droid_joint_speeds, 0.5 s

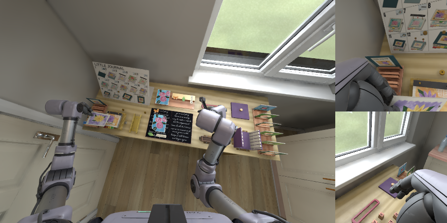R joints 4 -11 138 138 102 -118, 455 -232 1152, 42 8 -90, 18 -98 0, 96, tips 15 -12 123, 26 105 124, 5 106 125, -16 106 122, -40 102 103. L joints 10 38 90 33 -83 31, 473 510 1022, -24 -22 -95, -83 -46 32, 0, tips 15 -40 124, 21 -52 125, 5 -52 124, -12 -42 56, -28 -39 51. Torso joints 715. Base. Camera 216 0 1722, 37 0 -93, 1 -100 0

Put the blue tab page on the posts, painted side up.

[0.00, 0.00, 0.00, 0.00, 0.00, 0.00, 0.00, 0.000, 0.000, 0.000, 0.000, 0.000, 0.000, 0.000, 0.000, 0.000, 0.000, 0.000, 0.000, 0.000, 0.000, 0.000, -0.03, 0.13, -0.22, 0.59, 0.06, 0.72, 1.00, 0.000, 0.000, 0.000, 0.000, 0.000, 0.000, 0.000, 0.000, 0.000, 0.000, 0.000, 0.000, 0.000, 0.000, 0.000, 0.000, 0.000, 0.000, 0.000]
